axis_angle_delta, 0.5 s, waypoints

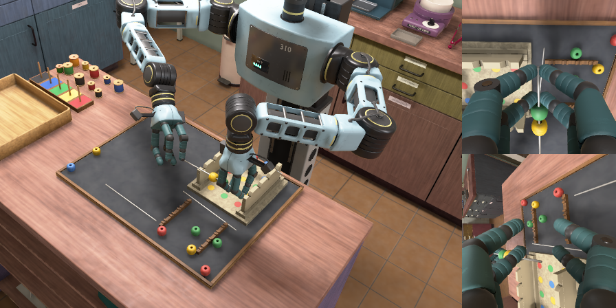R 548 -12 151, 50 64 -58, -7 -64 -76, 33, tips 19 -25 131, 19 24 131, -19 24 131, -19 -24 131. L 515 172 142, 0 6 -100, 100 1 0, 0, tips 19 7 131, 19 -9 131, -19 -8 131, -19 8 131. Base. Camera 1174 576 949, -62 -41 -67, -61 79 8

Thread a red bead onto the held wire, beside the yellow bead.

right position: 7.5 4.5 -3.6; rotation: -0.53 -0.62 0.58 38.1; gripper: 3.3; thumb: 0.0 0.0 0.0; index: 0.0 0.0 0.0; middle: 0.0 -0.1 -0.1; ring: 0.0 0.0 0.0
left position: 0.0 0.0 0.0; rotation: -1.00 0.06 0.02 0.1; thumb: 0.0 -0.4 -0.2; index: 0.0 0.6 -0.3; middle: 0.0 0.5 -0.2; ring: 0.0 -0.6 -0.3
base: 0.0 0.0 0.0
